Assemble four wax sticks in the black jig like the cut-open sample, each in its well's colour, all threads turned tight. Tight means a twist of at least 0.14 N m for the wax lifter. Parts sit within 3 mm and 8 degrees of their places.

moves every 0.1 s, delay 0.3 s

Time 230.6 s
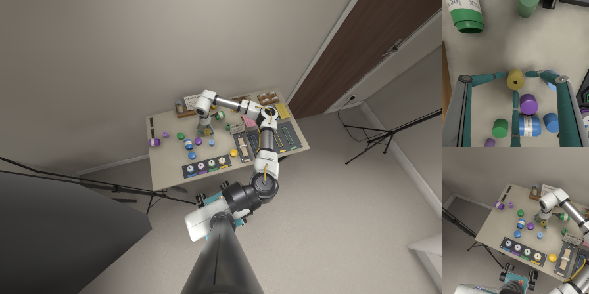C569 R479741370500600500488500401053t500467699i529517699m472517700e566668351

R500499499
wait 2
Rt500505500i496498500m504497500
hold
Rt500505500i496498500m505497500
Rt500505500i496497500m505497500
Rt500505500i496497500m505497500
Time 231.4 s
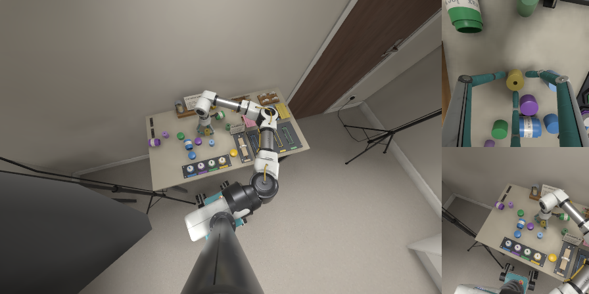C569 R479741370500600500488500401048t500470699i527516699m473516700e566668351

Rt500505500i496498500m505497500
Rt500501500i496498500m501499500
Rt500503499i496498499m504497498
Rt500508497i491494497m510494496
Rt500513496i486491495m516491494
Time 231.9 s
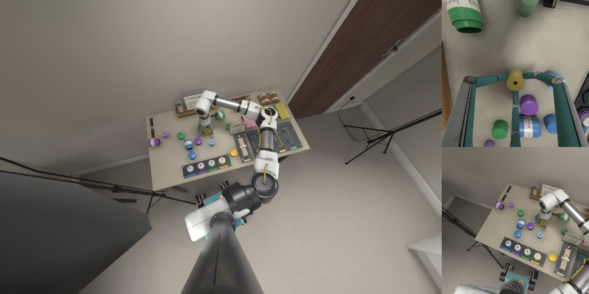C569 R479741370500600500488500401036t500476700i522513700m479513700e566668351

R500495498i485491495m516490495
R501487496i485491495
R503476491
R507465484
R512458473
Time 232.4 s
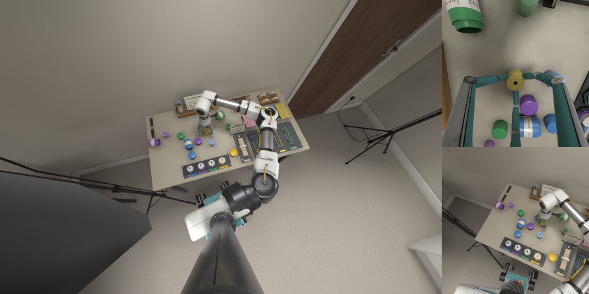C569 R479740370500600500488500401033t500477699i521512699m481512699e566668351

R518454463
R523458451
R528467442e532487492
R532475435e533490490
R534481432e532492489
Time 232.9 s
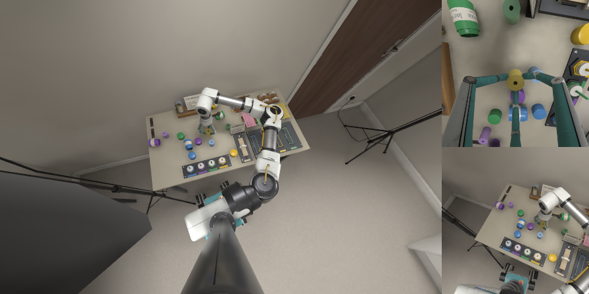C569 R483726361500600500488500401033t500477699i521512699m481512699e570663351

R534484431e529494489
R534486431e526494489
R531490436
R527495444
R520501457
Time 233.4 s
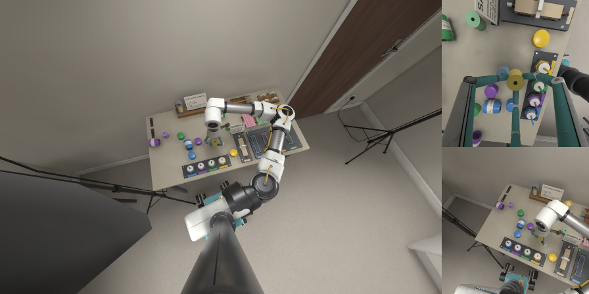C569 R498717333499600501488501401033t500477699i521512699m481512699e584658347

R514506470i485490495m514489495
R507509482
R503509490
R501507495
hold
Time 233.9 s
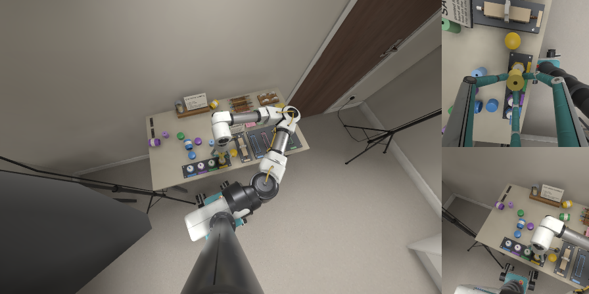C569 R506717317500600501488501401033t500477699i520512699m481512699e587658346

hold
R499500499
hold
hold
hold
hold
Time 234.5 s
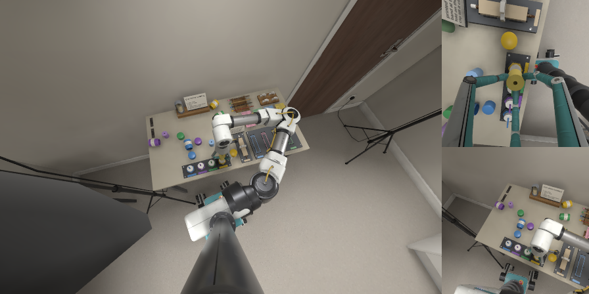C569 R506720316500600500488500401033t500477699i520512699m481512699e588660345

R499500499
R499501499
R499503499
R500505498
R500506498
R500506498
R499506498
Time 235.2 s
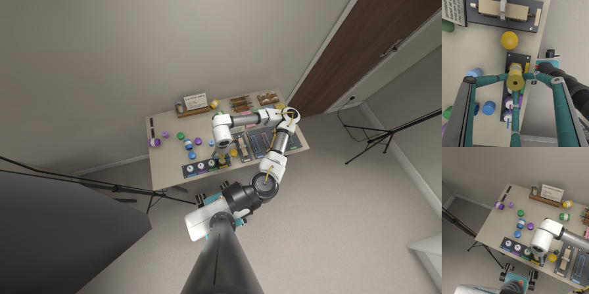C569 R506721316500600500488500401033t500477699i520512699m481512699e588660345

R499505499
R499506499
R499506499
R499506498
R499506498
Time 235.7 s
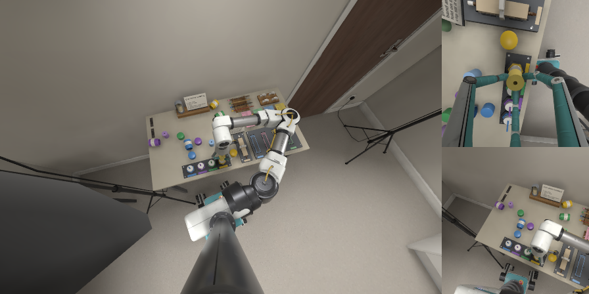C569 R506723316500600500488500401033t500477699i520512699m481512699e589662345

R500506498
R500506499i486489494m514489495
R500506499
R499505499
R499505498
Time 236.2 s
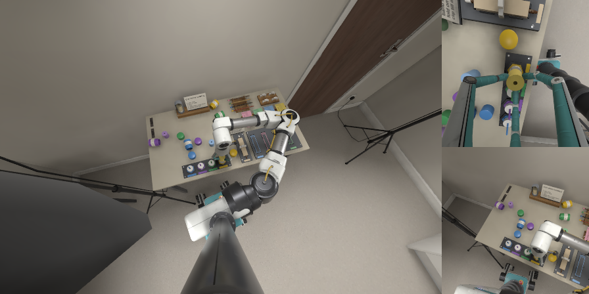C569 R506726316500600500488500401033t500477699i520512699m481512699e589663344

R499506498
R499506498
R499506499
R499506499
R500506499
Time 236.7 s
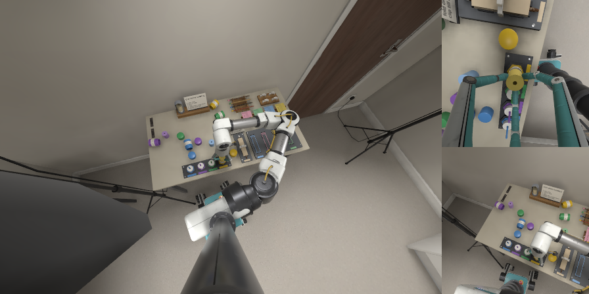C569 R506729316500600500488500401033t500476699i520511699m480511699e589665344

R500506498
R500505498
R499504499
hold
hold
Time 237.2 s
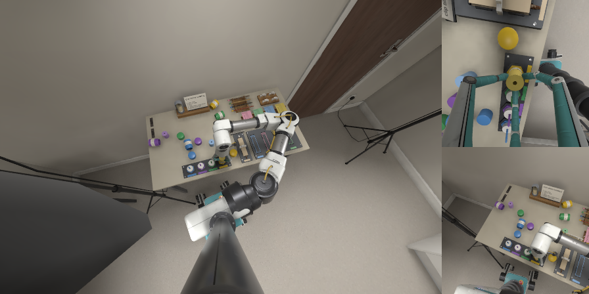C569 R506732316500600500488500401033t500476699i520511699m480511699e590666343

R500499498
hold
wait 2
Rt500509498i490492497m510492497
Rt500503499i497497499m503497499
R499499499t500499500i501500500m499500500
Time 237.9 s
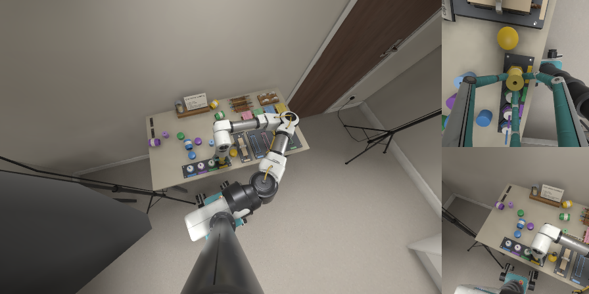C569 R506733316500600500488500401034t500476699i521511699m480511699e590666343

Rt500499500i501501500m499501500
Rt500499500i501501500m499501500
Rt500498500i502501500m498501500
Rt500494500i505503500m494503500
Rt500493500i506504500m493504500
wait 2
R499498498
R499491498500498500500
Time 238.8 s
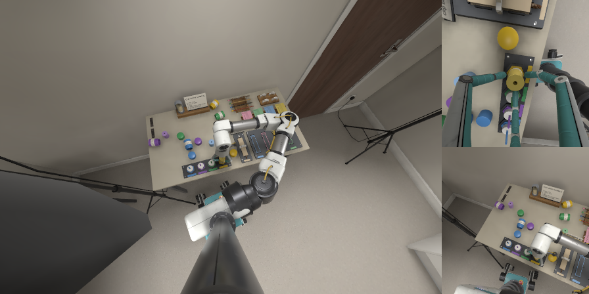C569 R506733316500600500488500401050t500468699i527516699m473516699e590666343

R500483500500496500500
R502474510500492500500
R504469523500487500500
R506471542500483500500
R509476557500480500500e524482488
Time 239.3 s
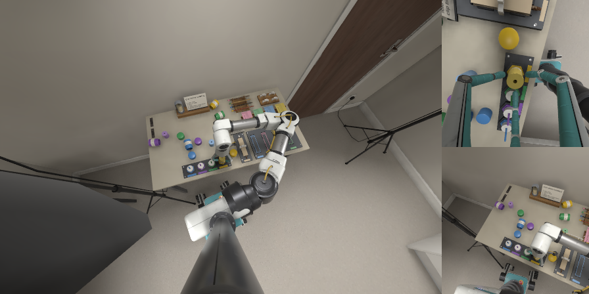C569 R506729317500600500492500400053t500467699i528516699m471516699e590664343

R511481567500478500500e525485487
R513485572501477500500e522488488
R513487573501476500500
R513489574501476500500
R513493574501476500500
